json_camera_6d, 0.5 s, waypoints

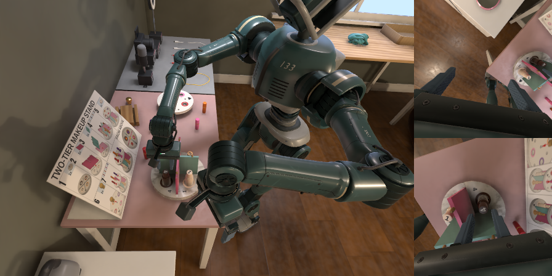R -155 103 831, -9 66 75, -100 -6 -7, 36. L 15 181 530, -8 67 74, -45 -69 57, 110. Base. Camera 836, 8 -67 -74
{"right": {"position": [-0.155, 0.103, 0.831], "rotation": [0.005, 0.750, -0.662, -0.996, -0.057, -0.072], "gripper": 0.036}, "left": {"position": [0.015, 0.181, 0.530], "rotation": [-0.890, 0.285, -0.355, -0.448, -0.688, 0.571], "gripper": 0.110}, "base": [0.000, 0.000, 0.000]}

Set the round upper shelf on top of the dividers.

{"right": {"position": [-0.163, 0.000, 0.838], "rotation": [-0.088, 0.741, -0.666, -0.993, -0.122, -0.005], "gripper": 0.038}, "left": {"position": [0.017, 0.183, 0.528], "rotation": [-0.890, 0.286, -0.355, -0.449, -0.687, 0.572], "gripper": 0.110}, "base": [0.000, 0.000, 0.000]}
